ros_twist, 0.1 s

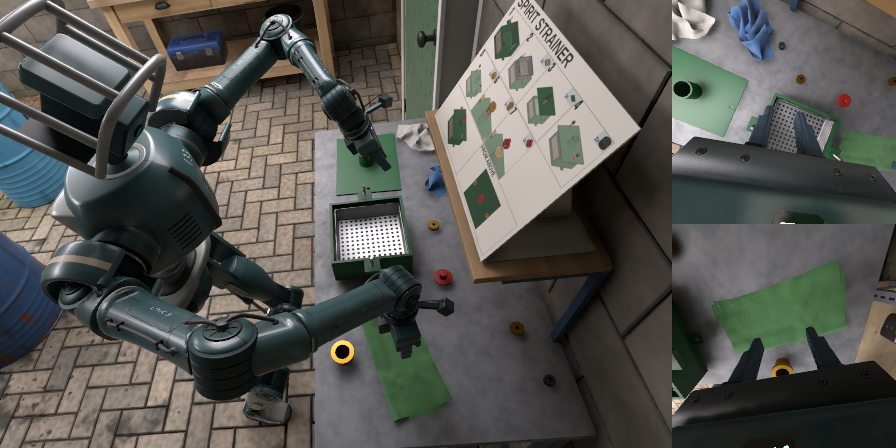R 552 -155 115, 1 0 -100, 33 -94 0, 60. L 498 244 247, 40 14 -91, 33 -94 1, 30. Base. Camera 571 -500 928, -19 61 -77, 98 13 -13

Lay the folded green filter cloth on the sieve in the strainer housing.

right_twist: {linear: {x: 0.000, y: 0.000, z: 0.000}, angular: {x: 0.00, y: 0.00, z: 0.00}}
right_gripper: {position: 0.060}
left_twist: {linear: {x: 0.000, y: 0.000, z: 0.000}, angular: {x: 0.00, y: 0.00, z: 0.00}}
left_gripper: {position: 0.030}
cmd_vel: {linear: {x: 0.000, y: 0.000}, angular: {z: 0.00}}
